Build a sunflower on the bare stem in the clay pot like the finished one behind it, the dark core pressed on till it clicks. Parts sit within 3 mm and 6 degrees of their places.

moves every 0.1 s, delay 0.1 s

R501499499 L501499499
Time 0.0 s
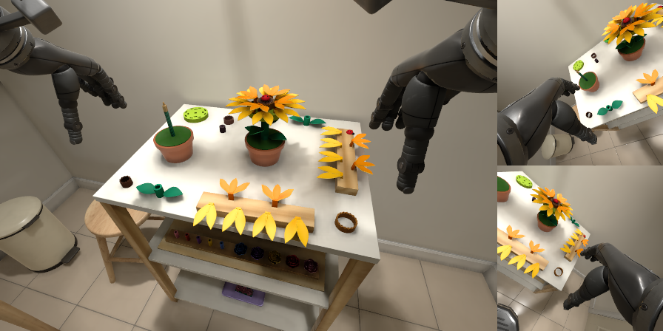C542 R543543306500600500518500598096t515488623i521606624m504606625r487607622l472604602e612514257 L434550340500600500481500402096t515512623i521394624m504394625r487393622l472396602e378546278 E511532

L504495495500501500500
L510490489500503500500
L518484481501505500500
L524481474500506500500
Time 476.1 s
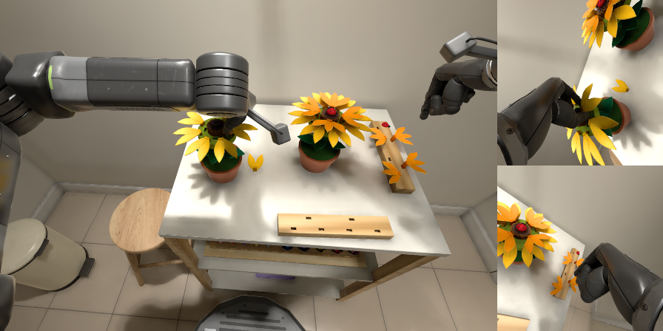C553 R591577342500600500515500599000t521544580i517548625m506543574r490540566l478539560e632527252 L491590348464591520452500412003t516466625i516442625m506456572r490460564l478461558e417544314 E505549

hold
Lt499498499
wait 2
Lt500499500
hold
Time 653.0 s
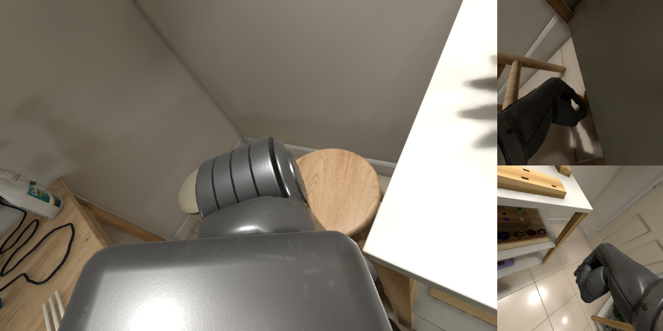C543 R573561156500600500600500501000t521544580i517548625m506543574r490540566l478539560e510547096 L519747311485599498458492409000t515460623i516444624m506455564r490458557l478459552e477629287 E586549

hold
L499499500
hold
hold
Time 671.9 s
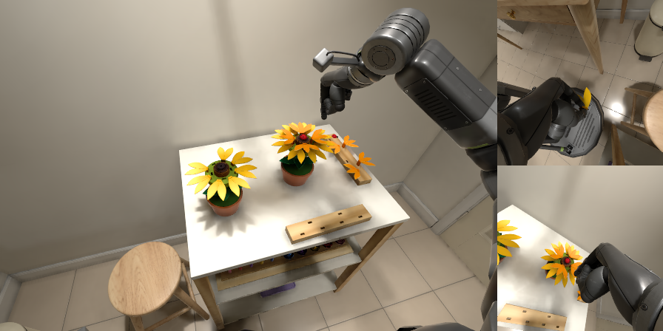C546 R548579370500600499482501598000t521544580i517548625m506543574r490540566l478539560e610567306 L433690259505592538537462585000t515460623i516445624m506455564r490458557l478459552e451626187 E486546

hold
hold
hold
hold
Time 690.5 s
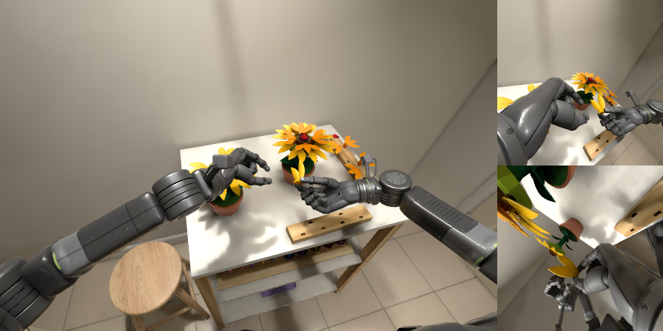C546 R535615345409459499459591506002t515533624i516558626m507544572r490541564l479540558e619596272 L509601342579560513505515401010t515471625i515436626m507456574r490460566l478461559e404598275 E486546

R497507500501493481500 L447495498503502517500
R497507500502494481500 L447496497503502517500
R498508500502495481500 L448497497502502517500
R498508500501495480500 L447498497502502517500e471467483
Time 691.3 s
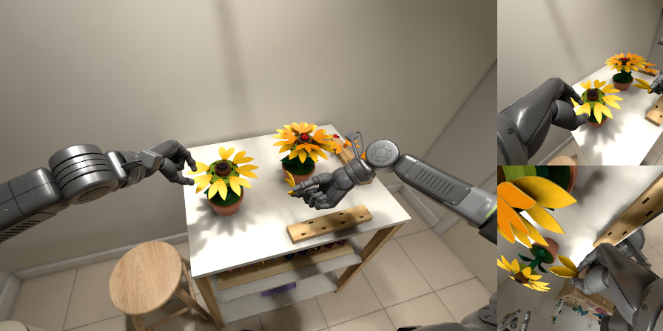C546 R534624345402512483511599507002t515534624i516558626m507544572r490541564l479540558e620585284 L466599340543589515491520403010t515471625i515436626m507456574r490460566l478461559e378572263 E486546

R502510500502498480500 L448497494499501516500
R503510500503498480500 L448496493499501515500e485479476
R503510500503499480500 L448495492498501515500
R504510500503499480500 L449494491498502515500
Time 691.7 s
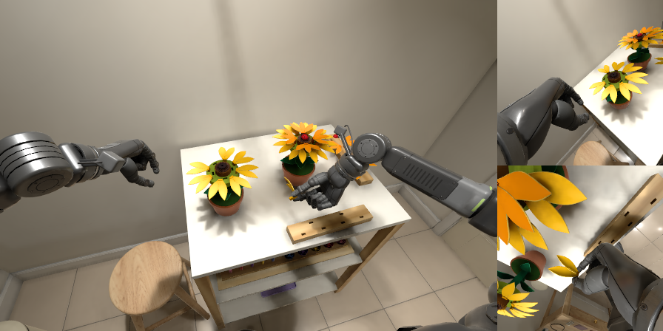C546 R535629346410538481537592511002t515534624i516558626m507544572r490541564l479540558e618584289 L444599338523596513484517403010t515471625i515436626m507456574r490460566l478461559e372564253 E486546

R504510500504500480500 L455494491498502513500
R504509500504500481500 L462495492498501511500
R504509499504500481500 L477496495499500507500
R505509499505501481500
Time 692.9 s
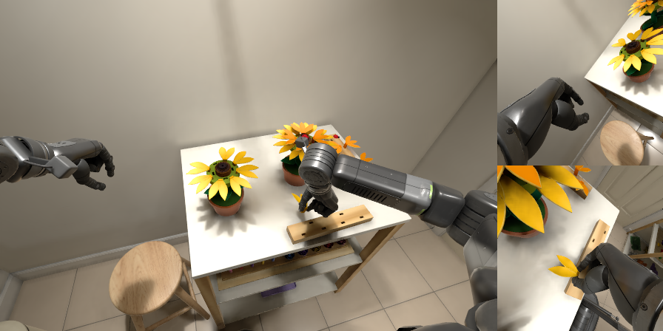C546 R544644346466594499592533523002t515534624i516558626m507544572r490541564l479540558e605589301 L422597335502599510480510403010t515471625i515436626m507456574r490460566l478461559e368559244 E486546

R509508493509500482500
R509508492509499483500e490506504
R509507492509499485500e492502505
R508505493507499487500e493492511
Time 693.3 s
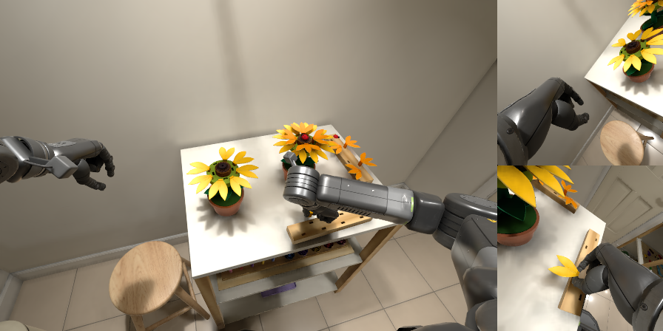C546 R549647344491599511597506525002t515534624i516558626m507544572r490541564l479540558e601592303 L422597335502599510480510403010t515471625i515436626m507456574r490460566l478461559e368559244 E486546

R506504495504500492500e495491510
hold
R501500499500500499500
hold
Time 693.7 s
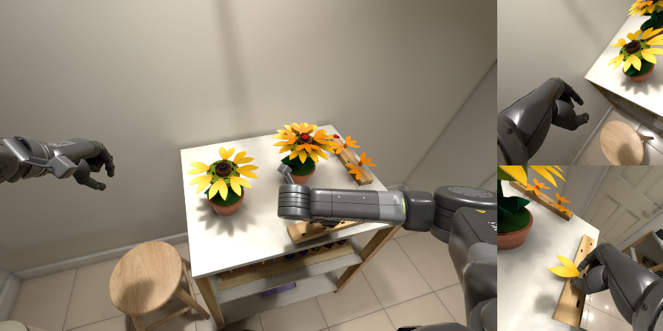C546 R552649342503598517596493526002t515534624i516558626m507544572r490541564l479540558e599590306 L422597335503599510480510403010t515471625i515436626m507456574r490460566l478461559e368559244 E486546

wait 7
L501499499
hold
Rt499502499
hold
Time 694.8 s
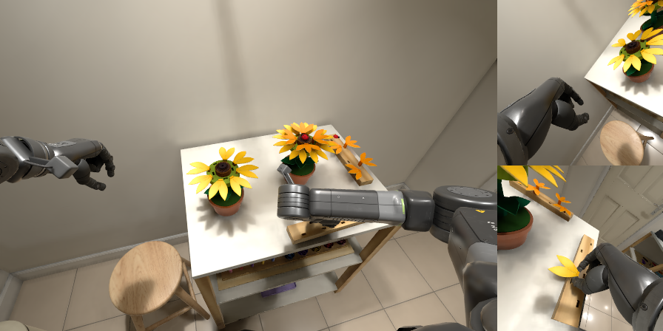C546 R552649342503598517596492526002t515534624i516558626m507544572r490541564l479540558e599590306 L422597335502599510480510403010t515471625i515436626m507456574r490460566l478461559e368559244 E486546

hold
R499501499501499501500
R497502498501498502500
R496503496502498502500
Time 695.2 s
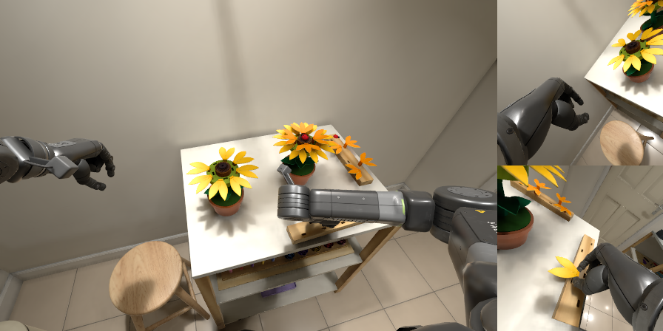C546 R551650342502598518596493527002t514534624i516558626m507544572r490541564l479540558e599590306 L423597335503599510480510403010t515471625i515436626m507456574r490460566l478461559e368559244 E486546

R496503496
R498502498501499501500
hold
hold
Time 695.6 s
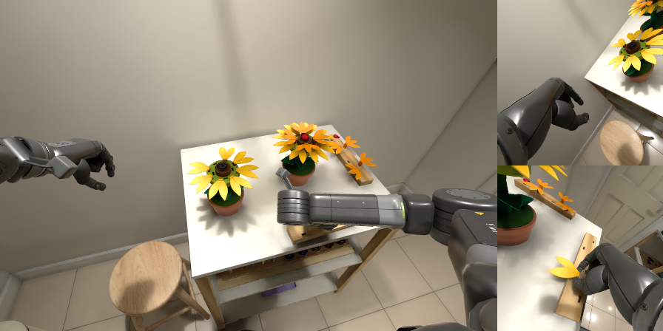C546 R550651341500598520596494528002t514534624i516558626m507544572r490541564l479540558e599591306 L423597335503599510480510403010t515471625i515436626m507456574r490460566l478461559e368559244 E486546

R500499499
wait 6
Rt501502500
hold
hold
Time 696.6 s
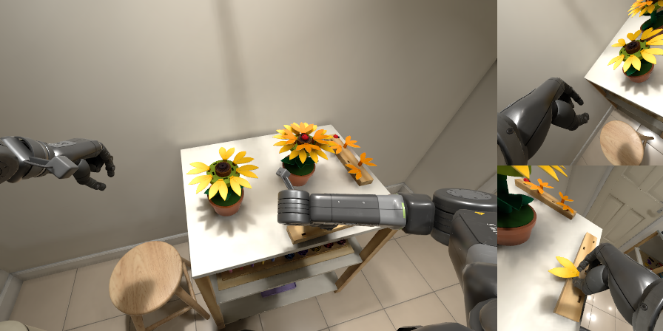C546 R550651341500598520596494529002t515534624i516558626m507544572r490541564l479540558e599591305 L423597335503599510480510403010t515471625i515436626m507456574r490460566l478461559e368559244 E486546

hold
hold
R501500499
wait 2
R501499500
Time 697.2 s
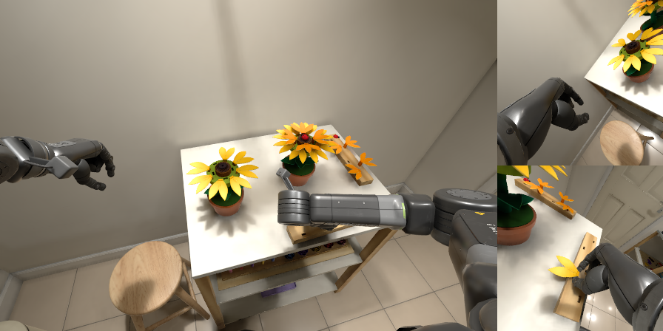C546 R550651341500598520596494529002t515534624i516558626m507544572r490541564l479540558e599591305 L423597335503599510480510403010t515471625i515436626m507456574r490460566l478461559e368559244 E486546

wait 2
R500499499501501500500
R500500499502502500500
hold
R500500500
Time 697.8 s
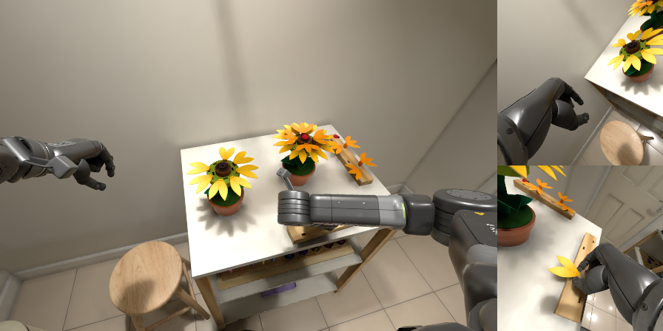C546 R550651341500598521596494527002t515534624i516558626m507544572r490541564l479540558e599591305 L423597335503599510480510403010t515471625i515436626m507456574r490460566l478461559e368559244 E486546

R500501500
hold
R501502499
hold
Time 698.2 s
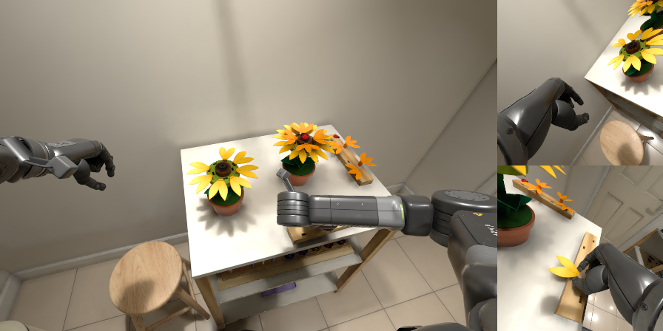C546 R550651341500598521596494527002t515534624i516558626m507544572r490541564l479540558e598591305 L423597335503599510480510403010t515471625i515436626m507456574r490460566l478461559e368559244 E486546

R501501499
R500501500
hold
Rt500501500
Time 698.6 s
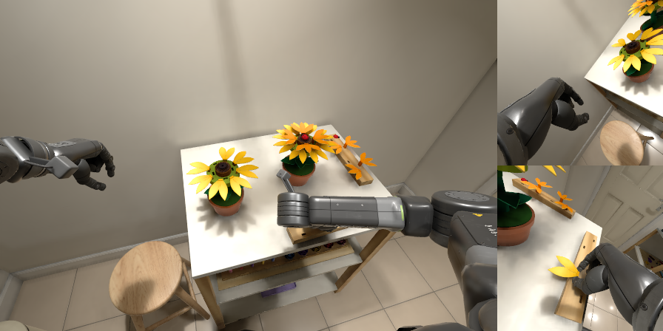C546 R550652341500598521596494527002t515534624i516558626m507544572r490541564l479540558e598592305 L423597335503599510480510403010t515471625i515436626m507456574r490460566l478461559e368559244 E486546

R500500499i500499500
Rt500499500i500501500
Rt500499500i500502500
Rt500498500i500502500
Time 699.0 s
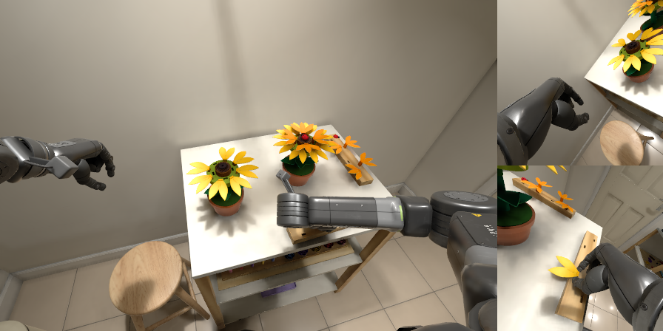C546 R550653341500598521596494527003t515533625i516558626m507544572r490541564l479540558e598592305 L423597335503599510480510403010t515471625i515436626m507456574r490460566l478461559e368559244 E486546

Rt500497500i499503500
Ri499504500m500500501r500500501l500500501
Rt500499500m500500502
Rr500500502
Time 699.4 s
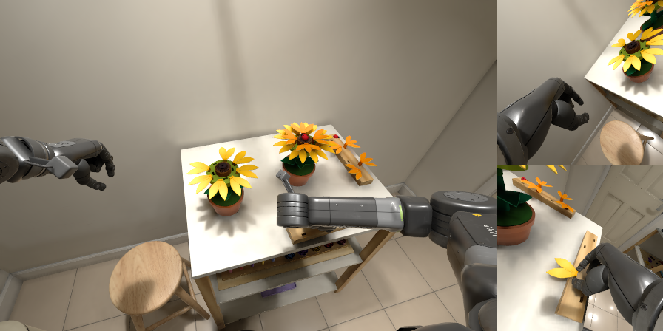C546 R550653341500598521596494527007t515530624i515561626m507544572r490541564l479540558e598592305 L423597335503599510480510403010t515471625i515436626m507456574r490460566l478461559e368559244 E486546

Rl500499501
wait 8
R500498500498500500500t500497500i500503500
R500497501495500500500
R500496502491499500500t500498500
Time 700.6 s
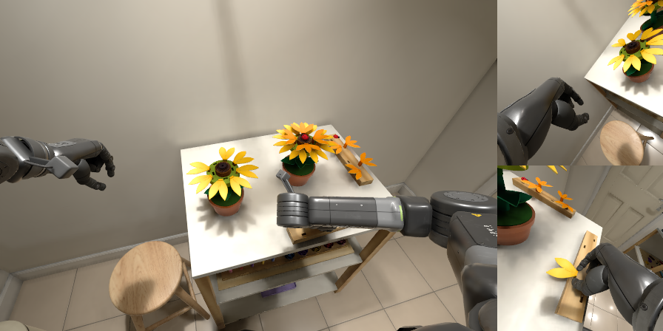C546 R550653341500598520596494527009t515530625i515564626m507544574r490541566l478539559e598592305 L423597335503599510480510403010t515471625i515436626m507456574r490460566l478461559e368559244 E486546

R500496503488499500500
R500497503486499500500
R500499502487499500500
R500499502491499500500
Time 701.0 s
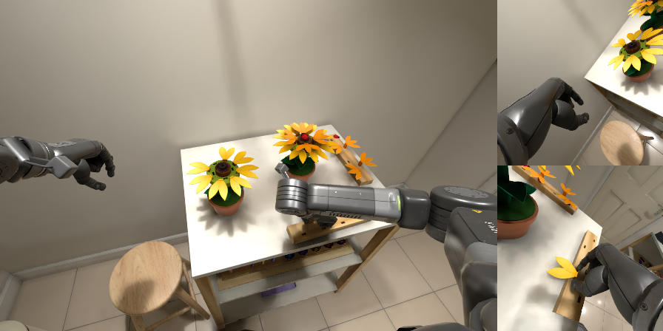C546 R550652342500600505596498528012t515528625i515566626m507544574r490541566l478539559e597590307 L423597335503599510480510403010t515471625i515436626m507456574r490460566l478461559e368559244 E486546

R501500501494500500500
hold
hold
hold
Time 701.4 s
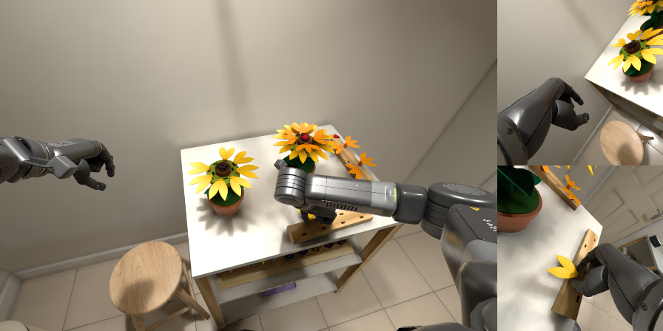C546 R550652342500600495596501529012t515528625i515566626m507544574r490541566l478539559e596590308 L423597335503599510480510403010t515471625i515436626m507456574r490460566l478461559e368559244 E486546

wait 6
R500499499
Rt500504500i500495500
Rt500506500i500493500
Rt500506500i500493500
Rt500505500i501495500
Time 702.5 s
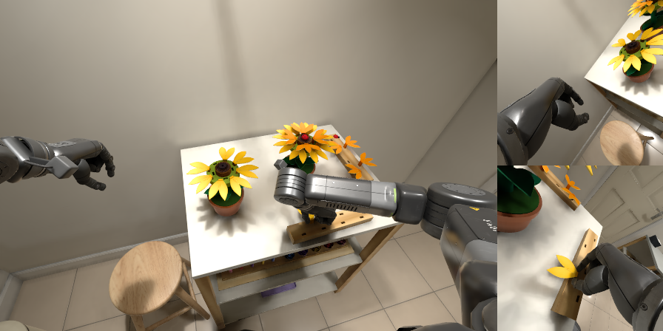C546 R550652342500600495596501529005t515532625i515561626m507544574r490541566l478539559e596590308 L423597335503599510480510403010t515471625i515436626m507456574r490460566l478461559e368559244 E486546

Rt501502499i501496499
Rm499500499r500500499l501500499
Rt500501499
Rm500500498r500500498
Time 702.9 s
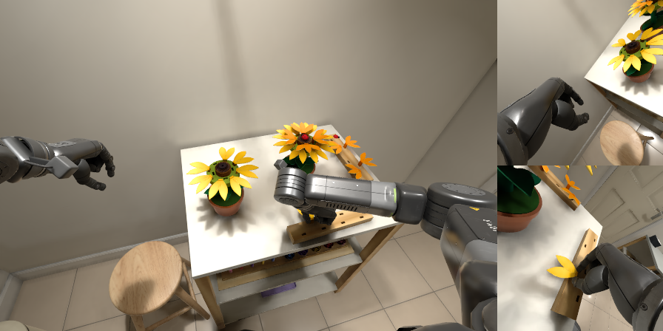C546 R550652342500600495596501529003t515533624i516558626m506544573r490541566l479539559e596590308 L423597335503599510480510403010t515471625i515436626m507456574r490460566l478461559e368559244 E486546

hold
Rl500500499
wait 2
R501498498505500502500
R502498496510500504500e512496494
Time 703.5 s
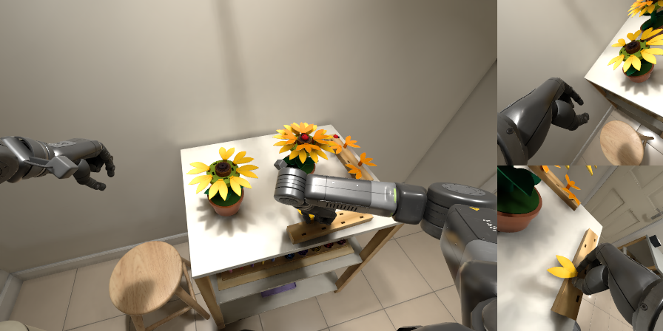C546 R550652342500600496596501529003t515533624i516558626m507544572r490541564l479539558e596590308 L423597335503599510480510403010t515471625i515436626m507456574r490460566l478461559e368559244 E486546

R502497495512500505500
R502496496510500505500
R502495496507500503500
R501492498504500502500
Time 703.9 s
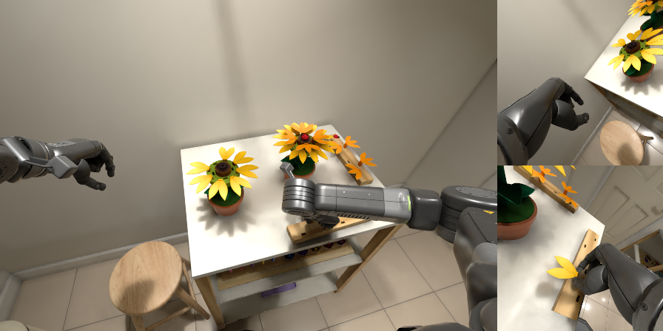C546 R550651341494599511596503529003t515533624i516558626m507544572r490541564l479539558e601589305 L423597335503599510480510403010t515471625i515436626m507456574r490460566l478461559e368559244 E486546

R500488499502500501500
R500482499501499500500
R498471497501494498500
R495459495503489495500e502475512
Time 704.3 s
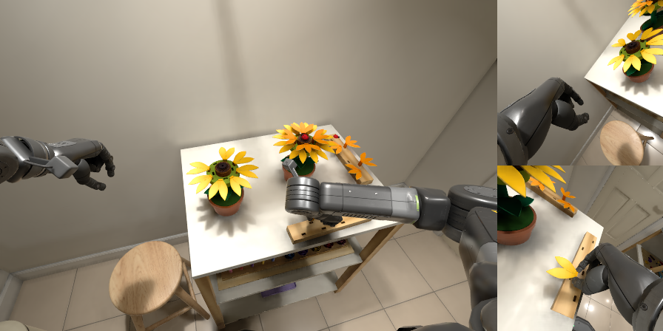C546 R550645341493599514595503530003t515533624i516558626m507544572r490541564l479539558e603587304 L423597335503599510480510403010t515471625i515436626m507456574r490460566l478461559e368559244 E486546

R492453495504487494500e498456523
R489451496504486494500e493443528
R485450498504486494500e489443526
R481449500504485494500e483443523
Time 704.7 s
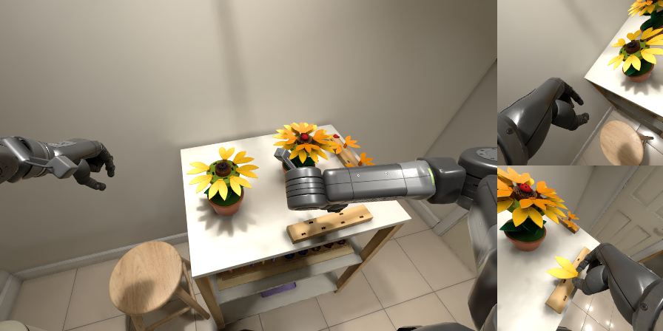C546 R546626340498598518588493548003t515533624i516558626m507544572r490541564l479539558e602572312 L423597335502599510480510403010t515471625i515436626m507456574r490460566l478461559e368559244 E486546

R476451504504486495500e480452519
R471453507503486496500e477457516
R466458511503487498500e473458514 Le500499500
R462462514503487499500e469453511
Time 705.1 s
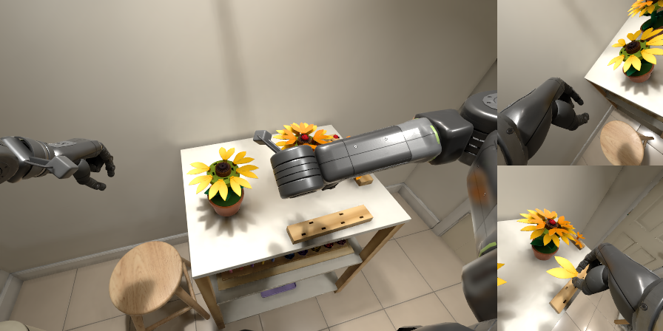C546 R536607342500597523576485564003t515533624i516558626m507544572r490541564l479539558e594552320 L423597335502599510480510403010t515471625i515436626m507456574r490460566l478461559e368559244 E486546

R459467517502489500500e465451508
R456472518501492500500e460453506
R454479520500496502500e458465505
R453484521500499503500e458482506 L501499499
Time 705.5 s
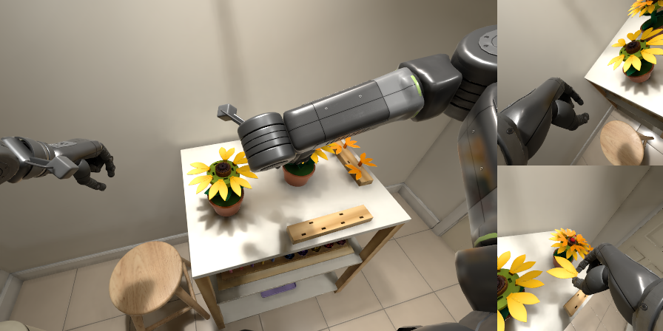C546 R519595349497597525566483573003t515533624i516558626m507544572r490541564l479539558e580533324 L423597335502599510480510403010t515471625i515436626m507456574r490460566l478461559e368559244 E486546

R453490522499501503500t501502500e458496507
R452495523498503504500e457505508
R452503523497504505500e457510507
R454509522497504506500e458513505
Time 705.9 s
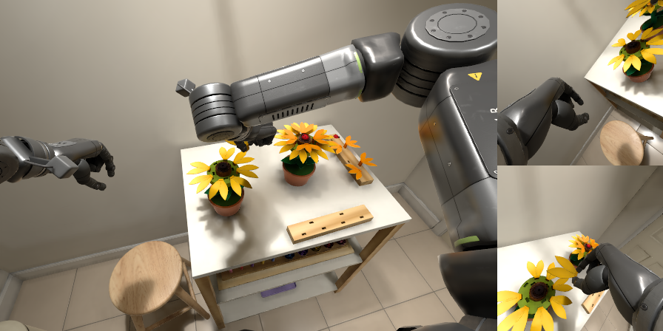C546 R499592359493597523569488571002t515533624i516558626m507544572r490541564l479539558e563529327 L423597335503599510480510403010t515471625i515436626m507456574r490460566l478461559e368559244 E486546

R460518520497504506500
R465525518497504506500
R476528512497504505500
R486528508497503504500
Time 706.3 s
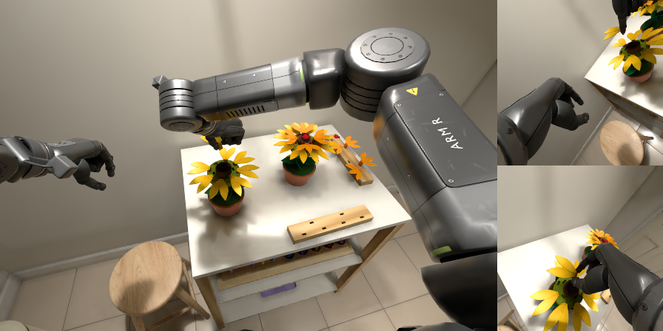C546 R482600367487598518574497568002t515533624i516558626m507544572r490541564l479539558e547536328 L423597334503599510480510403010t515471625i515436626m507456574r490460566l478461559e368559244 E486546

R494523504498502503500
R498519502498502503500
R500515500
R501511500499501502500
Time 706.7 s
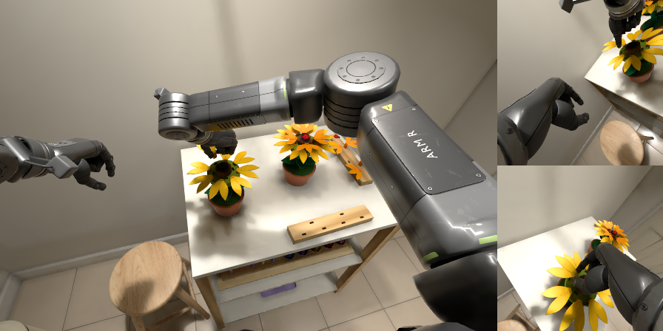C546 R479609368484598515576502565002t515533624i516558626m507544572r490541564l479539558e542543329 L423597334503599510480510403010t515471625i515436626m507456574r490460566l478461559e368559244 E486546

R501507499
R502502499500501501500
hold
hold
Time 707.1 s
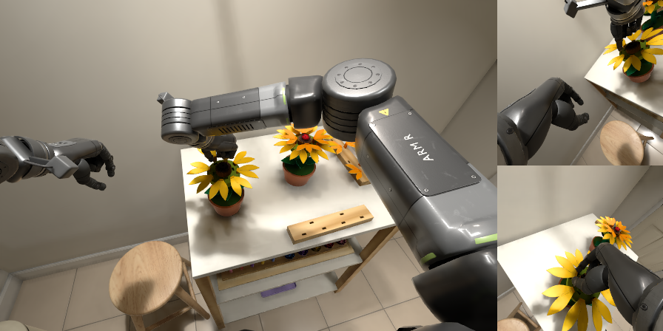C546 R479612368483597515577504564002t515533624i516558626m507544572r490541564l479539558e543546329 L423597334503599510480510403010t515471625i515436626m507456574r490460566l478461559e368559244 E486546

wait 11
R502502500500500501500
R502504500501500502500
R502504500
R502501499
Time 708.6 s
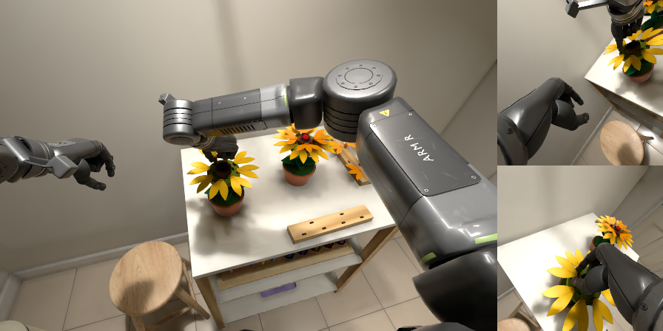C546 R479613369482597515577504564002t515533624i516558626m507544572r490541564l479539558e543546329 L423597334503599510480510403010t515471625i515436626m507456574r490460566l478461559e368559244 E486546

hold
hold
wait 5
R501500499
R500501500500501501500
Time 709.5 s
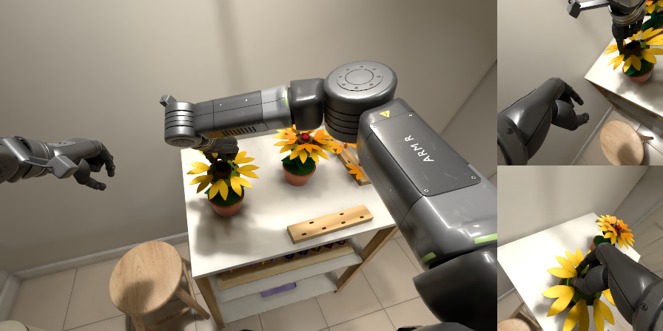C546 R479613368481597516577504564002t515533624i516558626m507544572r490541564l479539558e544547329 L423597334503599510480510403010t515471625i515436626m507456574r490460566l478461559e368559244 E486546

hold
R501501499
R501501499
R501502499
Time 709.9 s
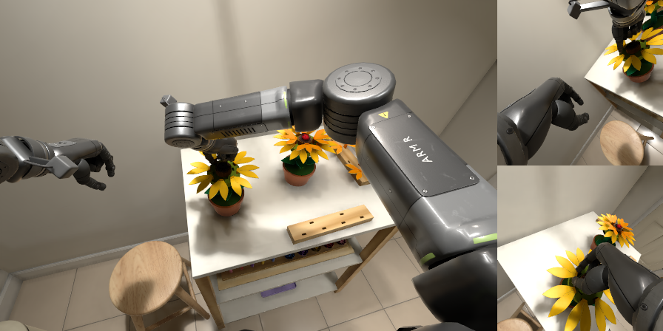C546 R479614369481597516577505563002t515533624i516558626m507544572r490541564l479539558e543547329 L423597334503599510480510403010t515471625i515436626m507456574r490460566l478461559e368559244 E486546

R501502499
R501503499
R501502499
R501501499i500499500
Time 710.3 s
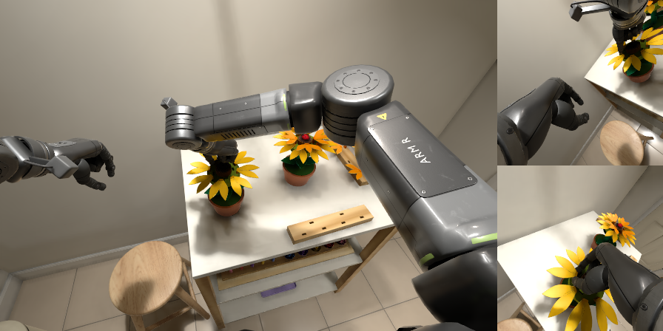C546 R479616369481597516577505563002t515533624i516558626m507544572r490541564l479539558e543548329 L423597334503599510480510403010t515471625i515436626m507456574r490460566l478461559e368559244 E486546

Rt500501500
Rt500499500i500501500
Rt500498500i500501500
Rt500498500i500502500
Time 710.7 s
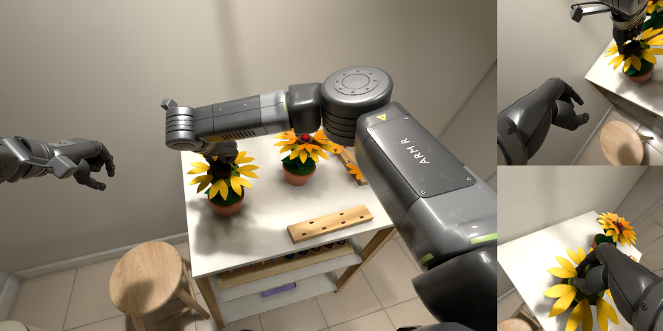C546 R479616368481597516577505564003t515533625i516558626m507544572r490541564l479539558e543548329 L423597334503599510480510403010t515471625i515436626m507456574r490460566l478461559e368559244 E486546

hold
Rt500501500i499502500m500500501r500500501l500500501
Rt500501500m500500502
Rr500500502l500500501
Rl500500501
hold
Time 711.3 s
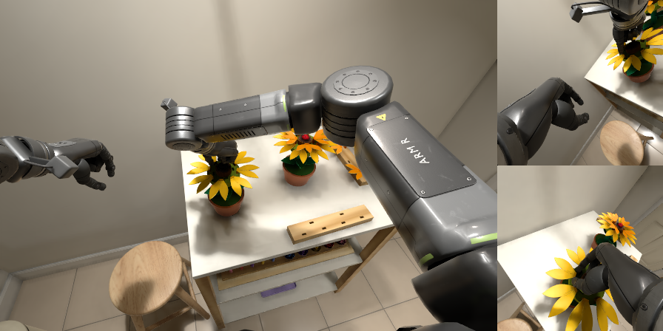C546 R479616368481597516577505564005t515532625i515561626m507544574r490541565l479539559e543548329 L423597334503599510480510403010t515471625i515436626m507456574r490460566l478461559e368559244 E486546

hold
R501497499
R501495499
R501492499
R502490500
R502488500
